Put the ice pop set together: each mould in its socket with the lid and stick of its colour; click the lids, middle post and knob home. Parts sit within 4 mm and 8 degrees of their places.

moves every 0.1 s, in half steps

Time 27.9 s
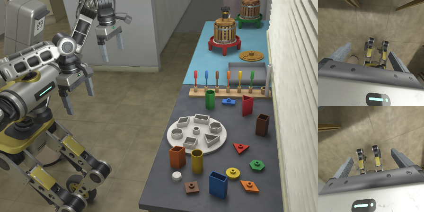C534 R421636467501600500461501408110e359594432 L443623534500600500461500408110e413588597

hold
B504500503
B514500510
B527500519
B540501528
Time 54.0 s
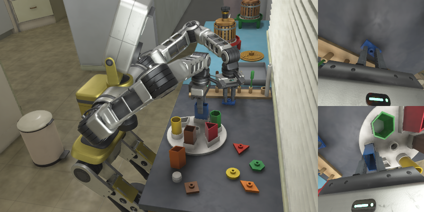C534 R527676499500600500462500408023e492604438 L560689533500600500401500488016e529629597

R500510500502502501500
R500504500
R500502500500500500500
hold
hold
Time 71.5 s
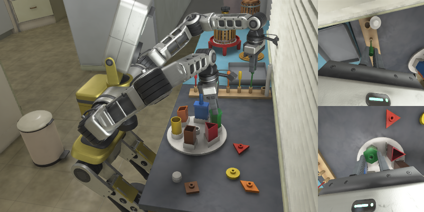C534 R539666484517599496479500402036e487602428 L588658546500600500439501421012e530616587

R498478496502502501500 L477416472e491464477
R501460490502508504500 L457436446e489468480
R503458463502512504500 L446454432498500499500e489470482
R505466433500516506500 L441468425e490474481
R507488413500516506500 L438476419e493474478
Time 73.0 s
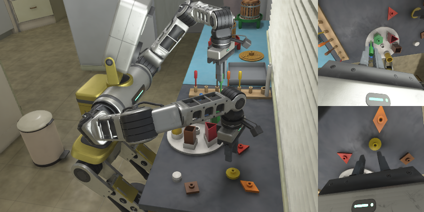C534 R543677430502600499443500418036e478615400 L543637489501600499439500421012e523595558

R501542472502512504500 L470524461e500498476
R502522489 L488518484
R501508496500502500500 L495506496
hold
hold
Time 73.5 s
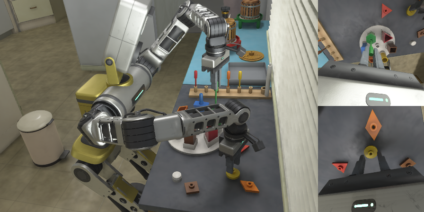C534 R544683426500600500438500421036e478617399 L538641484501600499439500421012e523594555

hold
hold
L502500501
L503500503
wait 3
R502508501 L497504497
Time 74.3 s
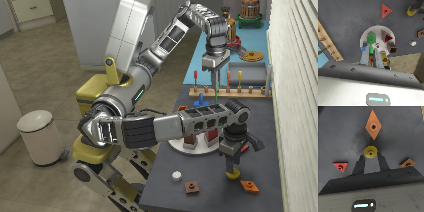C534 R544683426500600500439500421036e478617399 L539641484501600499439500421012e523595555

R502518501 L495508496500502497500
R500518500 L497514497
R500512500 L497522500
R500510500 L499540502
R500512500 L500558500
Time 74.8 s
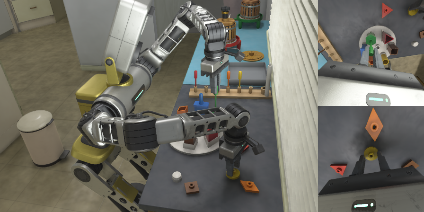C534 R544687427500600500439500421036e479619398 L538646484502600499438500421012e524596556

R500510500 L501570498e514516502
R501506498500500500473 L500568500e511514499
L500550500e510510501
R500500500 L500528500
L500512500
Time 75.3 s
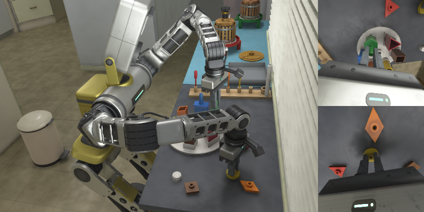C534 R544688426500600500438500421016e479620398 L538661484502600499438500421012e527599556

hold
hold
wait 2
R500480500 L500502500500500500519
R497458503 L500498500
R490438512e485468508 L500476500
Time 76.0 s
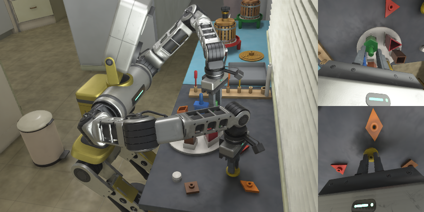C534 R544684427500600500439500421016e478618398 L538661484502600499438500421031e528599556

R480428523 L502452504
R473428535 L513434522
R465438544 L524430542
R457450553 L539448565502500501500e491496550
R453456557 L547468580e493506560
